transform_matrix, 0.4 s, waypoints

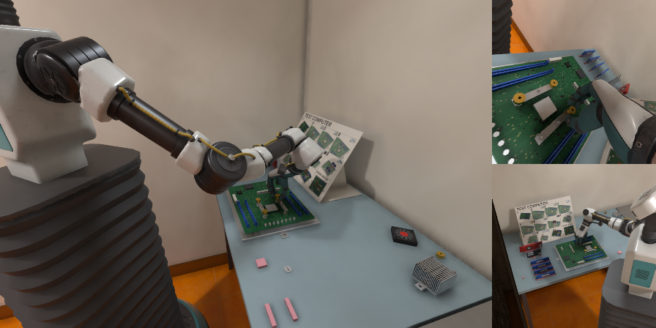R 417 -452 56, 2 3 -100, 38 92 3, 20, tips 15 30 124, 24 64 126, 6 65 126, -10 40 66, -21 39 59. Base. Camera -276 -680 510, 81 42 -41, 43 -90 -6
matrix: -0.923 0.385 0.019 0.417 0.385 0.922 0.028 -0.452 -0.007 0.033 -0.999 0.056; gripper: 0.020; thumb: 0.015 0.030 0.124; index: 0.024 0.064 0.126; middle: 0.006 0.065 0.126; ring: -0.010 0.040 0.066; little: -0.021 0.039 0.059
base: 0.000 0.000 0.000

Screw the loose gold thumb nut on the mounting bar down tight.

matrix: -0.960 0.281 0.004 0.417 0.281 0.959 0.035 -0.450 0.006 0.034 -0.999 0.056; gripper: 0.021; thumb: 0.015 0.029 0.124; index: 0.024 0.063 0.126; middle: 0.006 0.064 0.126; little: -0.021 0.039 0.060
